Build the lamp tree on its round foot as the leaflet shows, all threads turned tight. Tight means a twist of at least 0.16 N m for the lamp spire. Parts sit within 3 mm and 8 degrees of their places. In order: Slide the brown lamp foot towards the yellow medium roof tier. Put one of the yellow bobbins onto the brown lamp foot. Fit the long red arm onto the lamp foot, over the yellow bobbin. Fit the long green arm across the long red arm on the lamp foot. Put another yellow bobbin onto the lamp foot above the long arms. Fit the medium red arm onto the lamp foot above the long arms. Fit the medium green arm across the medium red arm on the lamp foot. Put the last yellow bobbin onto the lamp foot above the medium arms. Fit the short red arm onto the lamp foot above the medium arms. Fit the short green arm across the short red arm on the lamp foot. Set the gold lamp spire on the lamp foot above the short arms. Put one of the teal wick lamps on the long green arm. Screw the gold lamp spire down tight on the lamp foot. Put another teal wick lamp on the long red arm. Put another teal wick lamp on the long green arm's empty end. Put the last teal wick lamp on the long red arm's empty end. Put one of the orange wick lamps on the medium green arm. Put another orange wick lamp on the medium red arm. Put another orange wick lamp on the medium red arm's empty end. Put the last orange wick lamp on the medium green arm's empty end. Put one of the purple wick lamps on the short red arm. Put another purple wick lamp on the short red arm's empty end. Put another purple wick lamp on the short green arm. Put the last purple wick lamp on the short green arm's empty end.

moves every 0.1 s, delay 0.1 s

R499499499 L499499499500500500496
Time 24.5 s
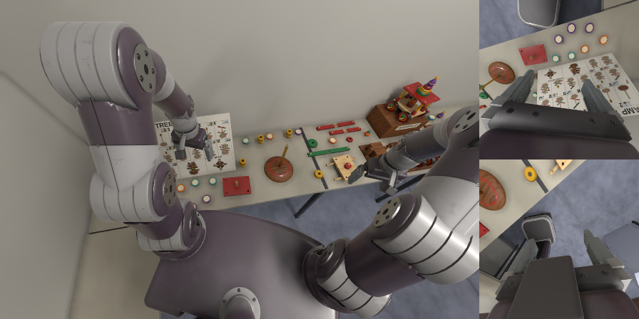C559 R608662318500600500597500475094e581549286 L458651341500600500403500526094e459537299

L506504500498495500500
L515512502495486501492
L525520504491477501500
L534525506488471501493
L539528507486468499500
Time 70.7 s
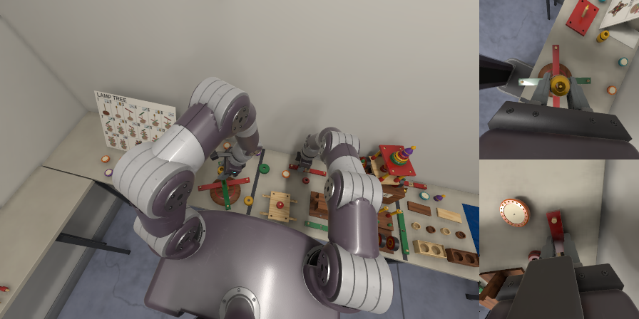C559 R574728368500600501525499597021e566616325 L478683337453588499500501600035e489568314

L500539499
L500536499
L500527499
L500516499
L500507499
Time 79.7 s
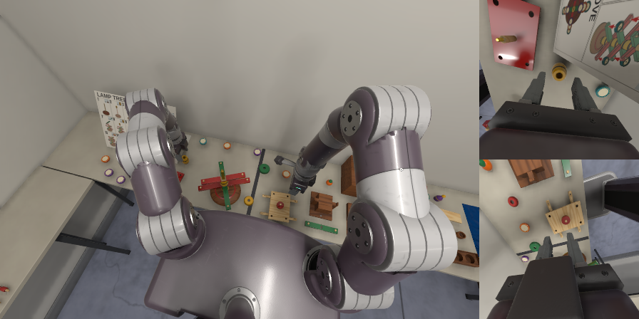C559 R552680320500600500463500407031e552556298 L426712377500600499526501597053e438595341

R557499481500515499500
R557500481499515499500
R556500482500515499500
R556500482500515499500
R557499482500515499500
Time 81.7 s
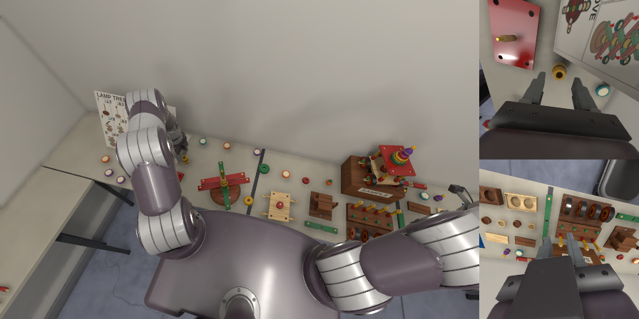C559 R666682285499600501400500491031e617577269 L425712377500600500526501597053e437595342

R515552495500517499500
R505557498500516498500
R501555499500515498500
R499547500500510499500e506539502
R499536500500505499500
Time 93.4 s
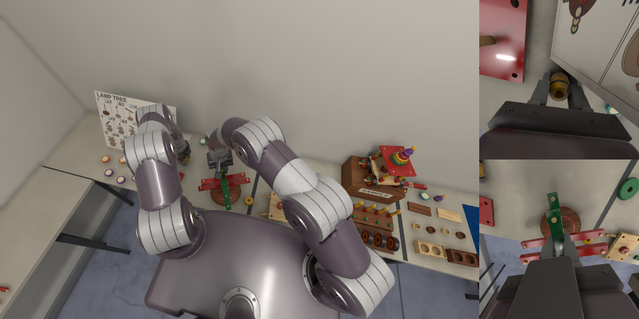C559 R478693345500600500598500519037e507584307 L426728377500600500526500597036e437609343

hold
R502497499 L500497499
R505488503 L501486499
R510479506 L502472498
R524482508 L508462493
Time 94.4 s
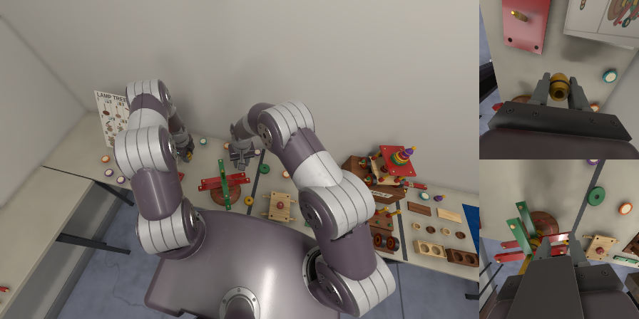C559 R501687351499600500598501519037e519576310 L437705369499600501526500597036e444586338

R555501503 L535465472
R556501499 L535466471
R556501493 L536466471
R555501489 L536465472
R554500483 L536465472
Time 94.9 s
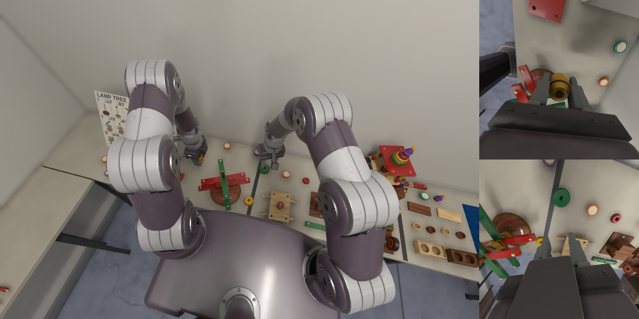C559 R530688352499600500598501519037e536573313 L455687355499600501526500597036e456567328

R552501478 L536466472
R550501475 L536466472
R549501472 L535466472
R549501471 L532469475
R547501472 L527476478
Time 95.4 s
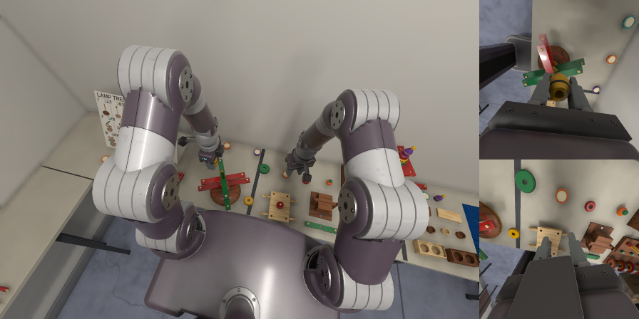C559 R556689341499600501598501519037e553568311 L473670342499600501526499597036e466551312

R540501476 L518493486
R530500482 L509508494
R516500490 L502510498
R505500496 L500504499
hold
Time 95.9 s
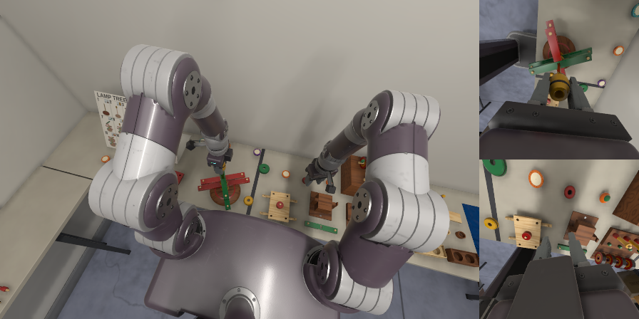C559 R571689332500600501598500519037e565567307 L479669337500600500526500597036e470548307

hold
hold
hold
hold
R500499501
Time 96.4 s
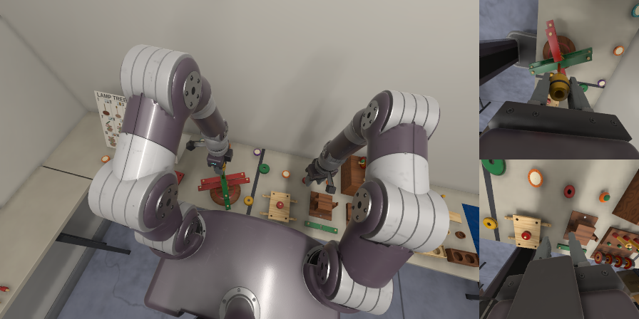C559 R572689332500600501598500519037e565567307 L479669337500600500526500597036e470548307

hold
hold
hold
L500504499
R499500499 L500509500
L500512500
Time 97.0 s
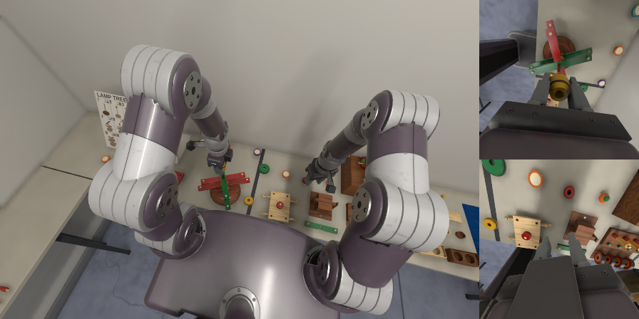C559 R572689332500600501598500519037e565567307 L479669337500600500526500597036e470549308

L500512499
R500499499 L500514499
L500518498
Re502498505 L500526499e503509507
L499532499e505527517
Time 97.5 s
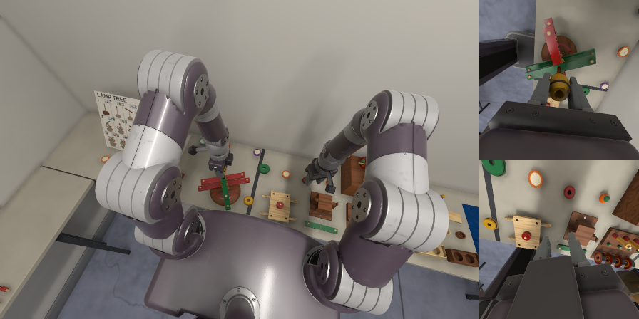C559 R572689332500600501598500519037e565567307 L479677337500600500526500597036e472554313

L499528499e505524517
L500518499e503515512
L500507499e502507505
Le501503502
hold
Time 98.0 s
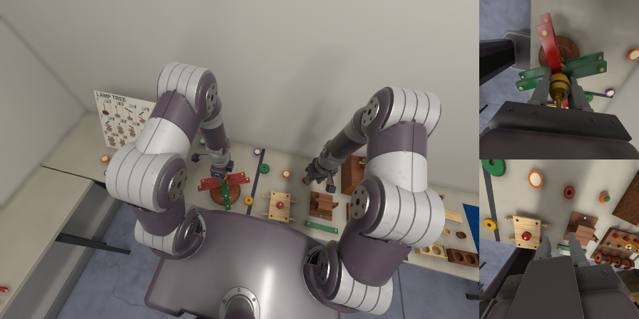C559 R571689332500600501598500519037e565566308 L479688337500600500526500597036e474563319

hold
L500500499500500500517
hold
hold
hold
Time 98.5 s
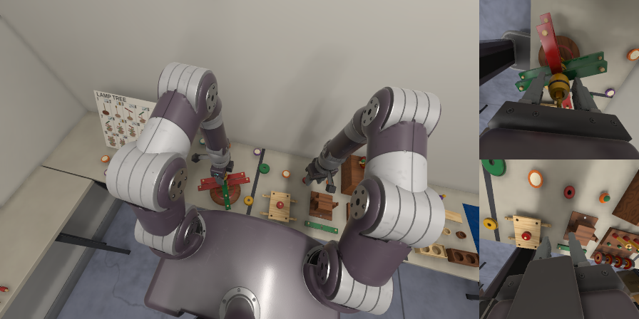C559 R572689332500600501598500519037e565566308 L479689337500600500526500597053e474563320

R501498497500499500509 L499497499
R507493487500491500500 L499486499
R514486474500482500516 L500472500
R521480462500473500500 L500461503
R525478456500468500508 L500455507
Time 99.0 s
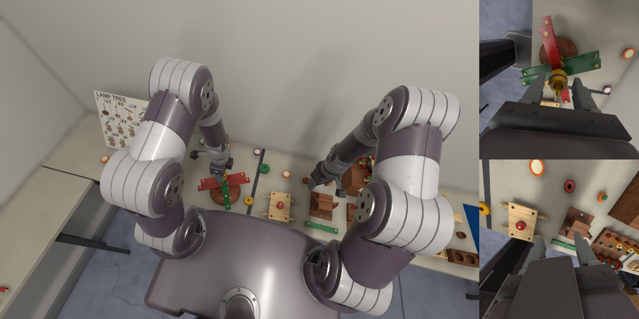C559 R576685325500600501593500536058e568563304 L479681337500600500526500597053e473559316

R523480460499470500500 L500451516
R518484469499477500500 L501450524
R510491483499487500500 L501449529
L500450530
R500499499 L499457526
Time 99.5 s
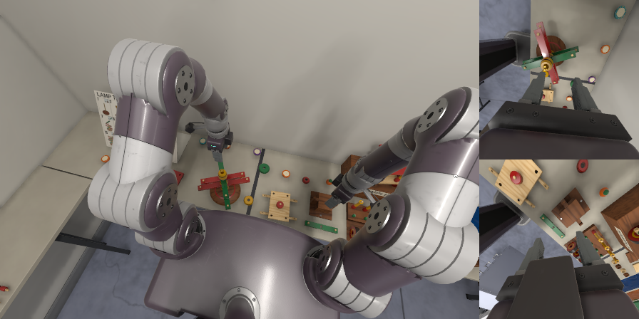C559 R585677311499600501572500569066e575553292 L479655349500600500526500597053e468545306

L499466519
L500480510
hold
hold
hold
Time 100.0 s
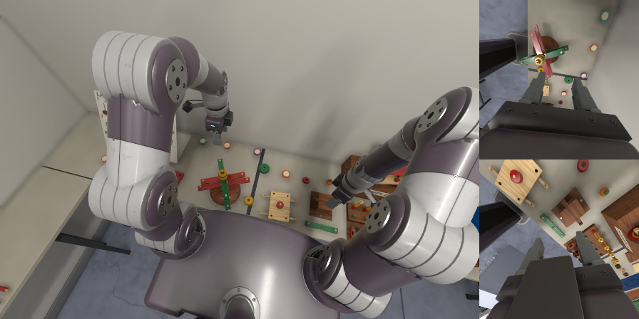C559 R585677310500600500572500569066e575553292 L479644355500600500526500597053e467542303

hold
B500494500
L499499499 B500484500
B500472500
B500461500
B500451500
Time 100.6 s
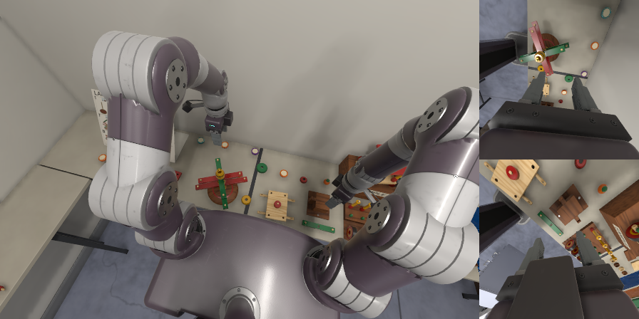C559 R586677310500600500572500569066e580553291 L480644355500600500526500597053e472542302

B500444500
B500438499
B500434499
B500432500
B500432500
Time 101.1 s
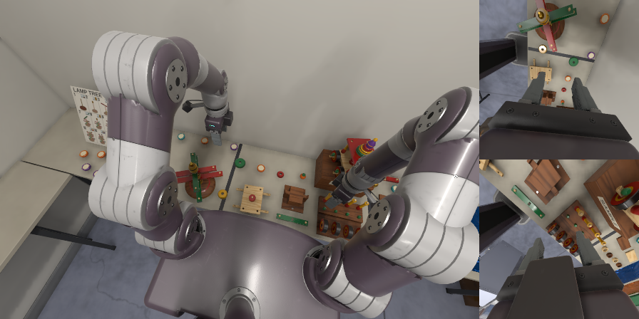C559 R585677310500600500572500569066e575553292 L479644355500600500526500597053e467542303

B500434500
B500438499
B500445499
B500454500
B500463500
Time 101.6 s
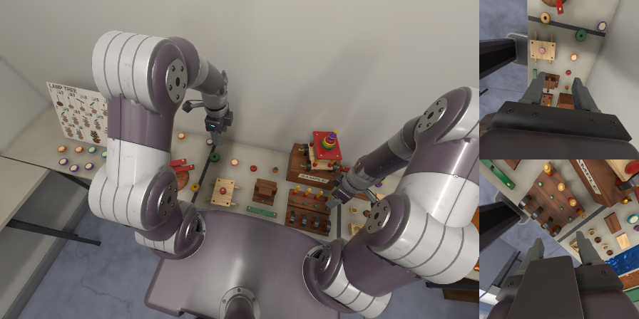C559 R584678311499600500572500569066e573553292 L479644356499600500526500597053e465542303

B499474500
B499486500
B504496500
B516500500
B530501500
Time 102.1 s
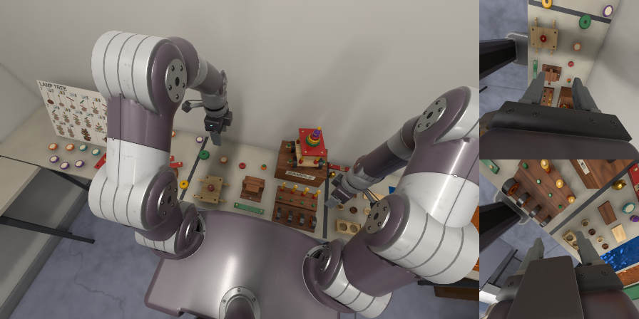C559 R584677311499600500572500569066e573553293 L478644356499600500526500597053e465542304

B542500500
B548500500
B547500500
B537500499
B523500499
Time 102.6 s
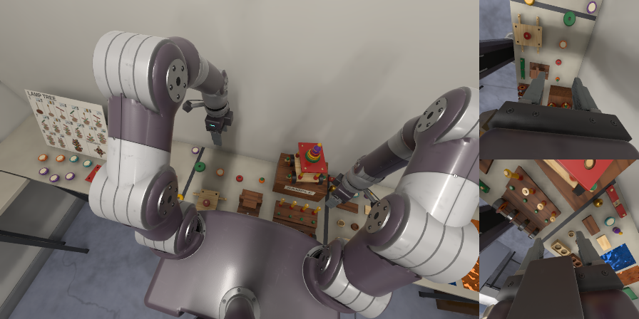C560 R584678310500600500572501569066e574553290 L479644355499600500526501597053e466542302

hold
hold
hold
hold
hold
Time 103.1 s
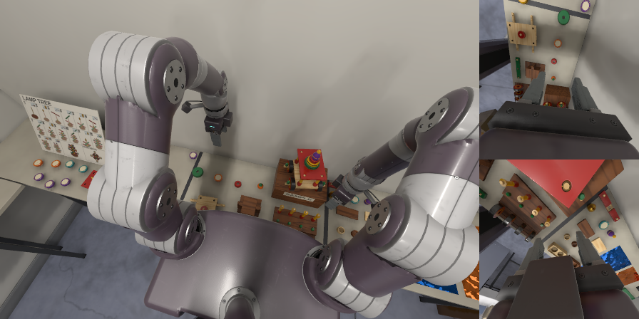C559 R585677310500600500572500569066e575553293 L479643355500600501526500597053e467541304

hold
hold
hold
hold
hold
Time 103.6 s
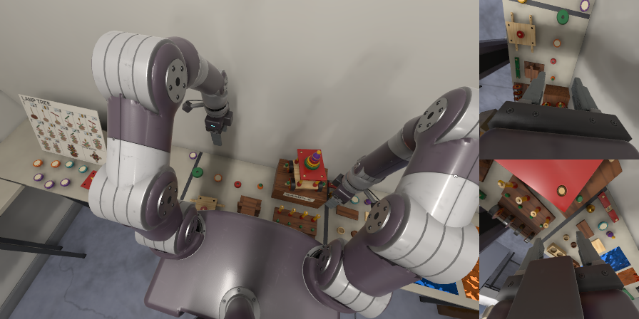C559 R585677310500600500572500569066e574553291 L479644355499600500526500597053e467542303

R508507506500497500500
R517515512500493500500
R525523517500489500500
R530527521500486500500
R533529522501486500500
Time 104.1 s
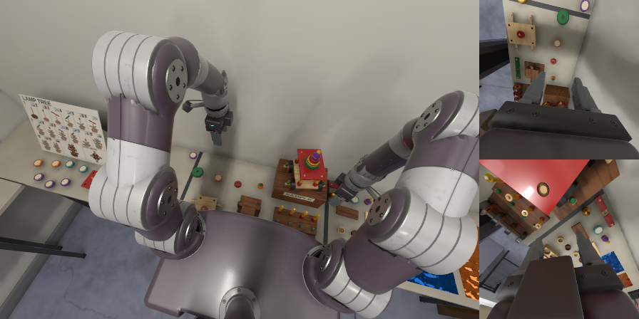C559 R591683315499600500566501575066e580559296 L479644356500600500526500597053e467542303

R533529522501486499500
R533529522501485499500
R533530522501485499500
R533530523501486499500
R533529523501486499500
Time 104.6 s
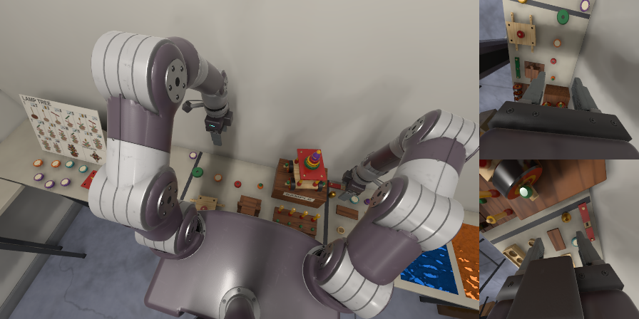C559 R608699327499600500544501590066e591578304 L479644355500600500526500597053e467542303

R531528521501487499500
R526526517501488499500
R516525511
R506522504501497499500
R501513501
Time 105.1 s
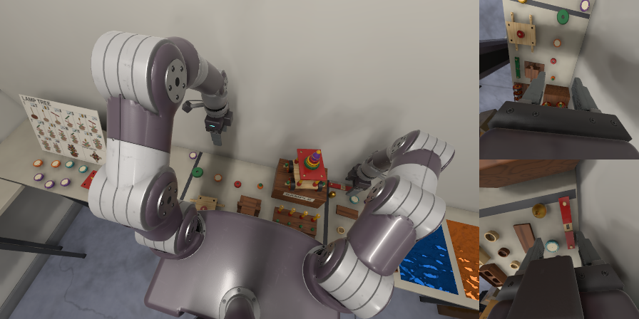C559 R622714336499600500524501597066e598597307 L479644355499600500526500597053e466542303

hold
hold
R499499499
hold
hold
hold
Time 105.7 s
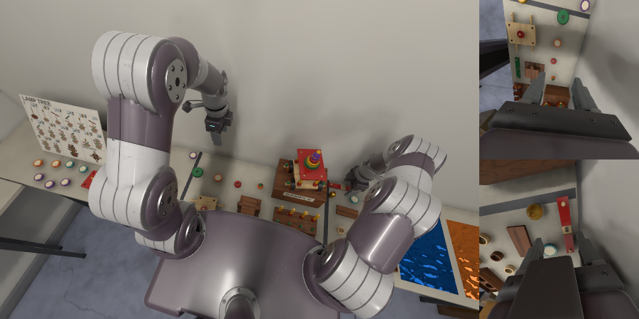C559 R622718337500600500524500597066e599601308 L479644355499600500526500597053e466542303

hold
R498499499
hold
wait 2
R499510500
R499521500
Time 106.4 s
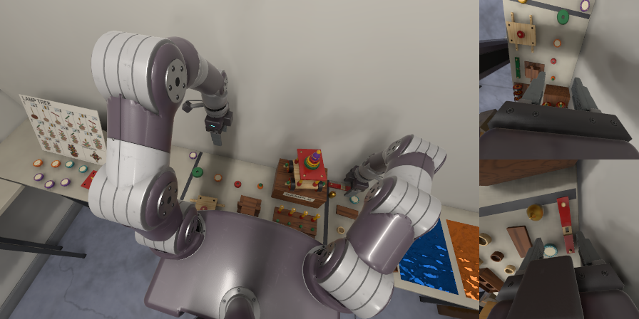C559 R622719337500600500524500597066e599602308 L479644355499600500526500597053e467542303

R500525500
R500521499
R499512499
R499503499
hold
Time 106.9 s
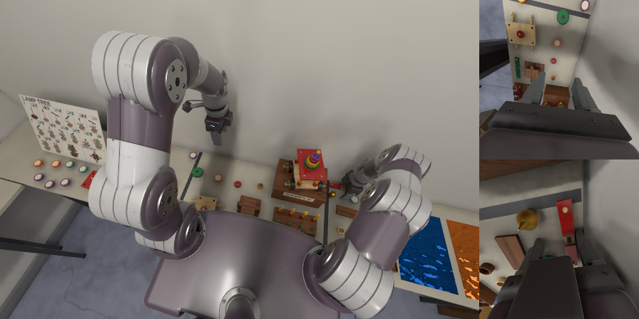C559 R622728337500600500524500597066e599611308 L479644355499600500526500597053e466542303

R499498499500499500460
R499499500500499500460
R500499500500500500460
R500499499500500500486
hold
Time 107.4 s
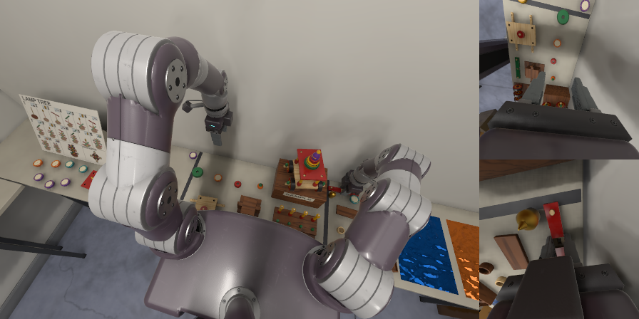C559 R622728337500600500523500597022e599611308 L479644355499600500526500597053e466542303

hold
R499486499500500500490
R499473497
R500462491
R500457483500499500500
R500454477500498500500
